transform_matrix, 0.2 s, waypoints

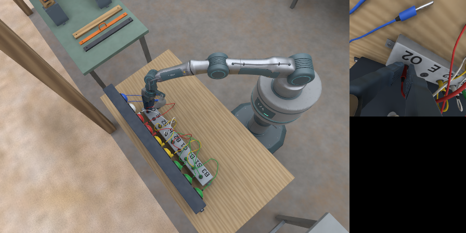R 721 -457 65, 44 19 -88, -26 96 8, 11. Base. Camera 836 158 1382, -15 -33 -93, -78 61 -9
matrix: -0.862 -0.261 0.436 0.721 -0.194 0.962 0.192 -0.457 -0.469 0.081 -0.879 0.065; gripper: 0.011
base: 0.000 0.000 0.000

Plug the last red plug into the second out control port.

matrix: -0.863 -0.260 0.434 0.720 -0.190 0.962 0.198 -0.457 -0.468 0.088 -0.879 0.067; gripper: 0.023
